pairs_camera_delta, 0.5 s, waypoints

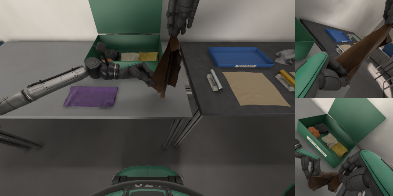R 74 -178 300, -5 61 79, -26 -77 58, 0, tips 16 44 122, 21 57 125, 4 54 124, -13 52 122, -28 54 109. L 25 -65 428, 79 60 -8, -55 66 -51, 0, tips 14 -39 126, 20 -50 126, 5 -49 126, -13 -47 122, -27 -48 109. Base. Head 0 46. Camera 475, 0 -59 -81

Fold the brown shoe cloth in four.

R: position x=+24 y=+0 z=+0 rotation rx=-2.1 ry=-5.9 rz=+4.3 grip=+1 thumb thumb_x=+1 thumb_y=+7 thumb_z=-2 index index_x=-1 index_y=-7 index_z=-2 middle middle_x=+0 middle_y=+0 middle_z=+0 ring ring_x=+0 ring_y=+0 ring_z=+0 little little_x=+0 little_y=+0 little_z=+0 | L: position x=-15 y=-16 z=-17 rotation rx=+4.2 ry=-6.8 rz=+6.4 thumb thumb_x=+3 thumb_y=-20 thumb_z=-7 index index_x=-1 index_y=+11 index_z=-4 middle middle_x=+0 middle_y=+5 middle_z=-3 ring ring_x=+0 ring_y=+0 ring_z=+0 little little_x=+0 little_y=+0 little_z=+0 | base forward=+0 left=+0 turn_left=+0.0 | head pan=+0.0 tilt=-0.1
